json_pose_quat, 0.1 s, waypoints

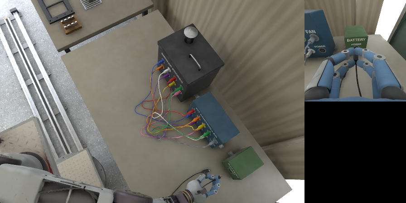R 782 -374 108, 94 -4 -34, -3 -100 1, 0, tips 19 -7 144, 18 5 144, -18 10 146, -18 -8 146. Base. Camera 538 -224 1175, 15 29 -95, 88 -47 0
{"arm": {"position": [0.782, -0.374, 0.108], "rotation": [0.015, 0.820, -0.010, 0.572], "gripper": 0.000, "thumb": [0.019, -0.007, 0.144], "index": [0.018, 0.005, 0.144], "middle": [-0.018, 0.010, 0.146], "ring": [-0.018, -0.008, 0.146]}, "base": [0.000, 0.000, 0.000]}

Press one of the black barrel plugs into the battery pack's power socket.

{"arm": {"position": [0.817, -0.387, 0.072], "rotation": [-0.008, 0.822, 0.020, 0.570], "thumb": [0.019, -0.004, 0.143], "index": [0.018, -0.002, 0.141], "middle": [-0.018, -0.002, 0.141], "ring": [-0.018, 0.004, 0.140]}, "base": [0.000, 0.000, -0.001]}
